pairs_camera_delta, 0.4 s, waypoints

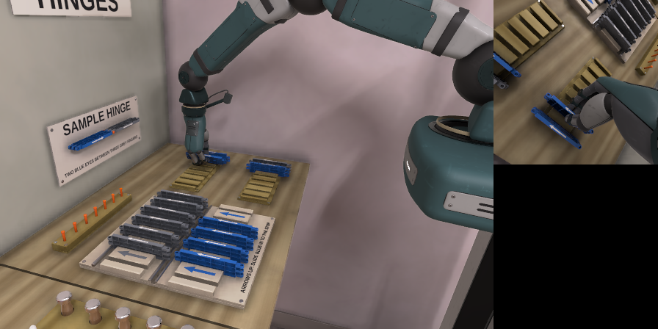R -123 -24 959, 13 50 86, -24 86 -46, 5, tips 16 35 124, 24 55 125, 7 55 125. Base. Camera 414, 4 -91 -41

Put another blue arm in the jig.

position x=+5 y=-30 z=-31 rotation rx=-0.3 ry=+7.0 rz=+3.2 grip=-5 thumb thumb_x=+1 thumb_y=+4 thumb_z=-1 index index_x=-1 index_y=-2 index_z=-1 middle middle_x=+0 middle_y=-2 middle_z=-1 | base forward=+0 left=+0 turn_left=+0.0
